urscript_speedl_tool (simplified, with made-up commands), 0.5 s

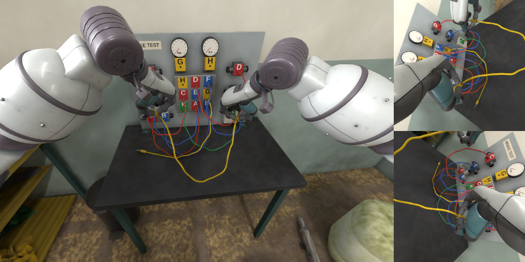R 151 319 481, 29 91 29, -82 8 57, 0, tips 23 44 133, 28 71 136, 9 56 79. L -137 270 435, -36 91 21, -65 -8 -76, 0, tips 24 -44 133, 28 -71 135, 8 -56 78. Base. Head -3 38. Camera 556, 0 62 79, 100 0 0

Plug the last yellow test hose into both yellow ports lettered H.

right: speedl(in_tool([-0.036, 0.044, -0.091, -0.11, -0.06, -0.45]), a=5)
right: rq_move(255)
right: set_thumb([0.000, 0.000, 0.000])
right: set_index([0.000, 0.000, 0.000])
right: set_middle([0.000, 0.000, 0.000])
left: speedl(in_tool([0.021, -0.115, -0.031, 0.12, -0.06, 0.47]), a=5)
left: rq_move(255)
left: set_thumb([0.000, 0.000, 0.000])
left: set_index([0.000, 0.000, 0.000])
left: set_middle([0.000, 0.000, 0.000])
set_base([0.000, 0.000, 0.000])
set_head([0.00, 0.00])
